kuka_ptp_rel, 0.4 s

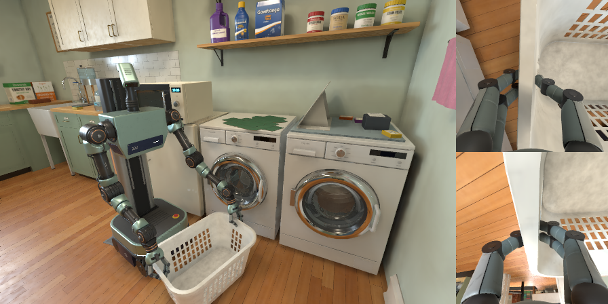R joints -1 -2 69 -6 -48 -78, 457 -236 245, 34 -5 -94, 16 99 1, 7, tips 0 -9 144, 12 13 146, -12 18 146. L joints 21 8 40 19 -42 67, 548 308 246, 34 -7 -94, -17 -99 1, 4, tips 0 11 145, 12 -15 146, -12 -5 145. Torso joints 383. Base. Camera 1218 -635 1195, -57 74 -35, 80 60 -3

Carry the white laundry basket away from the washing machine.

R: PTP_REL {A1 -0.88, A2 0.02, A3 2.94, A4 0.23, A5 -2.00, A6 -0.34}
R: GRIP(0.0)
L: PTP_REL {A1 -1.48, A2 0.27, A3 4.19, A4 -0.45, A5 -2.58, A6 1.11}
L: GRIP(0.0)
